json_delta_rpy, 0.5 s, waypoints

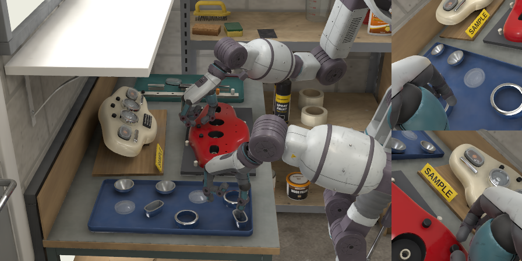R 550 -42 57, 2 1 -100, 90 43 2, 6, tips 24 39 133, 26 77 136, 9 54 92. L 457 386 68, 0 0 -100, -90 43 0, 41, tips 22 -16 153, 21 -100 155, 8 -54 93. Base. Camera 451 1592 925, 6 -88 -48, -100 -6 -1

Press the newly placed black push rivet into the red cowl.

{"right": {"position": {"x": 0.7, "y": 1.4, "z": 4.1}, "rotation": {"roll": -0.2, "pitch": 1.5, "yaw": 0.0}, "grip": 0.06, "thumb": {"thumb_x": 0.0, "thumb_y": 0.1, "thumb_z": -0.1}, "index": {"index_x": -0.3, "index_y": 0.0, "index_z": -0.1}, "middle": {"middle_x": 0.0, "middle_y": 0.0, "middle_z": 0.7}}, "left": {"position": {"x": -0.1, "y": 0.1, "z": 0.0}, "thumb": {"thumb_x": 0.1, "thumb_y": 0.4, "thumb_z": 0.0}, "index": {"index_x": -0.1, "index_y": 0.3, "index_z": 0.0}, "middle": {"middle_x": 0.0, "middle_y": -0.2, "middle_z": 0.4}}, "base": {"forward": 0.0, "left": -0.2, "turn_left": 0.0}}
